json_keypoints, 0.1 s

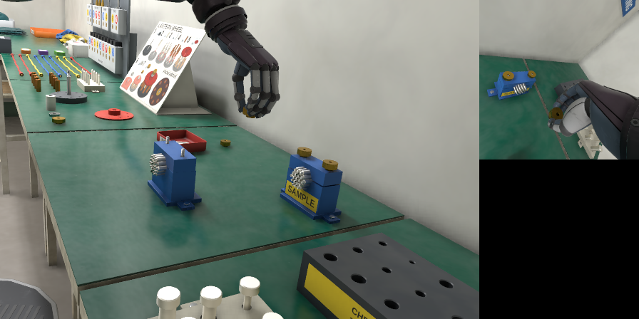R 662 -306 184, 0 0 -100, 82 -57 0, 19, tips 13 23 104, 18 55 105, 3 56 105, -10 49 102, -23 52 92. Base. Camera 561 -933 312, 14 94 -32, 99 -10 11
{"arm": {"points": [661.3, -306.1, 303.5, 645.6, -294.6, 183.5, 677.6, -317.0, 183.6], "thumb": [12.9, 23.4, 104.0], "index": [18.0, 54.5, 105.2], "middle": [3.1, 55.5, 105.3], "ring": [-10.2, 49.4, 102.2], "little": [-23.4, 51.6, 91.9]}, "base": [0.0, 0.0, 0.000]}

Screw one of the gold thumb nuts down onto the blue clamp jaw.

{"arm": {"points": [662.4, -307.3, 302.7, 652.8, -300.1, 182.7, 672.2, -313.7, 182.7], "thumb": [13.6, 34.0, 101.0], "index": [17.4, 47.3, 103.2], "middle": [3.3, 50.3, 103.6], "ring": [-10.3, 49.7, 102.2], "little": [-23.2, 52.4, 91.6]}, "base": [-0.4, 8.3, -0.017]}
